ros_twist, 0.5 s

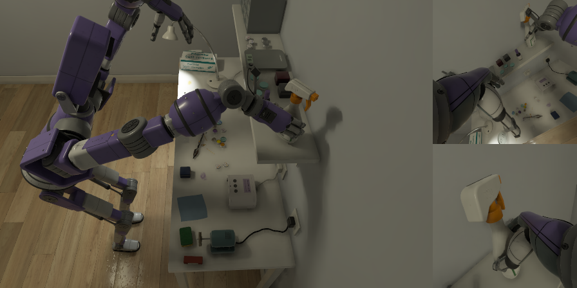R 799 -158 564, 64 45 -62, 58 -81 0, 71, tips 15 4 124, 20 89 125, 3 91 125, -13 88 122. L 430 108 667, -5 0 -100, -100 0 5, 96, tips 15 12 123, 21 -106 124, 4 -106 125, -13 -107 122. Camera 525 -739 1194, 5 61 -79, 100 -5 3

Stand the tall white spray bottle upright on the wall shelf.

right_twist: {linear: {x: -0.007, y: -0.002, z: -0.007}, angular: {x: -0.08, y: 0.07, z: 0.00}}
right_gripper: {position: 0.056}
right_thumb: {thumb_x: 0.000, thumb_y: 0.000, thumb_z: 0.000}
right_index: {index_x: 0.000, index_y: 0.000, index_z: 0.000}
right_middle: {middle_x: 0.000, middle_y: 0.000, middle_z: 0.000}
right_ring: {ring_x: 0.000, ring_y: 0.000, ring_z: 0.000}
left_twist: {linear: {x: 0.000, y: 0.000, z: 0.000}, angular: {x: 0.00, y: 0.00, z: 0.00}}
left_gripper: {position: 0.096}
left_thumb: {thumb_x: 0.000, thumb_y: 0.000, thumb_z: 0.000}
left_index: {index_x: 0.000, index_y: 0.000, index_z: 0.000}
left_middle: {middle_x: 0.000, middle_y: 0.000, middle_z: 0.000}
left_ring: {ring_x: 0.000, ring_y: 0.000, ring_z: 0.000}
